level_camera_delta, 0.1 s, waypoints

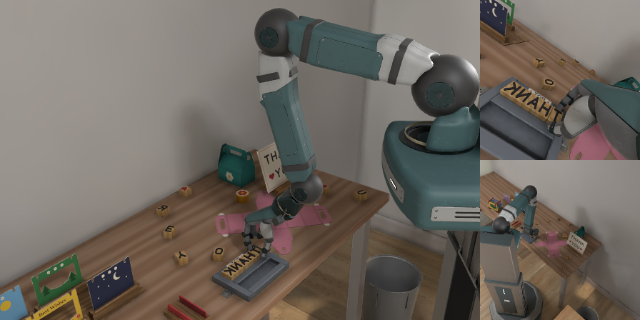R 16 778 1035, -12 98 -14, -74 0 68, 16, tips 15 25 124, 16 67 125, 7 44 63. Base. Camera 811, -1 45 89, 100 3 0

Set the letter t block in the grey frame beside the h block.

R500499500500501500485t500502500i500498500m500500500 B500500500
